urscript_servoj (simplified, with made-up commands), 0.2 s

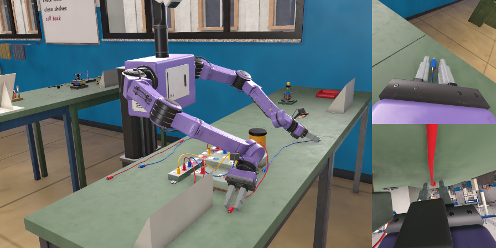R joints 78 35 71 71 -87 -124 0, 562 -393 20, -1 -80 -60, 100 -2 0, 26. L joints 65 51 85 82 -155 -67 -59, 672 395 19, 75 43 -50, 50 -87 0, 26. Torso joints 830. Base. Camera 958 -1341 605, -49 82 -29, 86 50 -3
right: servoj([1.3594, 0.6069, 1.2329, 1.2471, -1.5165, -2.1659, -0.0007])
right: rq_move(184)
left: servoj([1.1366, 0.8860, 1.4816, 1.4303, -2.7052, -1.1633, -1.0262])
left: rq_move(184)
set_torso([0.830])
set_base([0.000, 0.000, 0.0000])

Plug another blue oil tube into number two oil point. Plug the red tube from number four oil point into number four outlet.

right: servoj([1.3581, 0.6054, 1.2324, 1.2444, -1.5190, -2.1623, -0.0021])
left: servoj([1.1361, 0.8835, 1.4797, 1.4250, -2.7069, -1.1585, -1.0264])
set_base([0.000, 0.000, -0.0005])
